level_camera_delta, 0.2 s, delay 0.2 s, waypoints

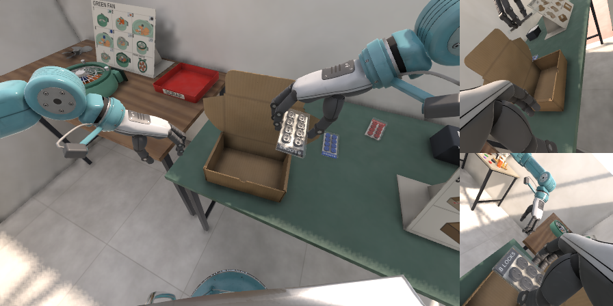R 131 250 252, -9 100 3, -94 -9 33, 48, tips 15 16 124, 21 79 125, 4 79 125. L -165 359 266, 1 100 -3, -92 0 -39, 57, tips 15 -11 125, 21 -83 126, 4 -83 125. Base. Camera 513, 0 80 60, 100 0 0

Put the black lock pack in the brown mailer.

R499551497498499495485t501522496i499484498m500492498 L500500500500500500499i500500500m500500500 B500500500
